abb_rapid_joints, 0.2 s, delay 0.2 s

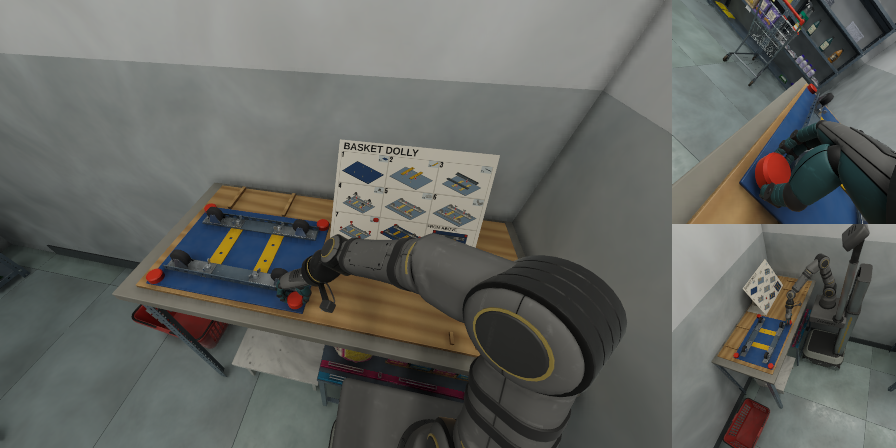R joints -4 14 39 121 43 29 -84, 306 333 927, 1 2 -100, 1 100 2, 30, tips 13 17 104, 21 59 105, 6 60 105. Torso joints 521. Base. Head 11 45. Camera 19 175 1495, 69 14 -71, 19 -98 0
MoveAbsJ [-4.5,13.5,38.9,120.6,43.4,28.6,-84.3], vmax, fine, tool0;
g_MoveTo 30.2;
Set_thumb [12.7,16.7,104.2];
Set_index [20.8,59.5,105.3];
Set_middle [5.7,59.5,104.9];
Set_torso [520.8];
Set_base [0.0,0.0,0.0];
Set_head [11.1,45.0];

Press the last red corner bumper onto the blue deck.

MoveAbsJ [-4.5,15.3,39.0,121.0,43.8,26.9,-85.7], vmax, fine, tool0;
g_MoveTo 15.0;
Set_thumb [17.2,47.8,93.1];
Set_index [17.9,41.5,100.3];
Set_middle [5.5,46.0,100.0];
Set_base [0.0,0.1,0.0];
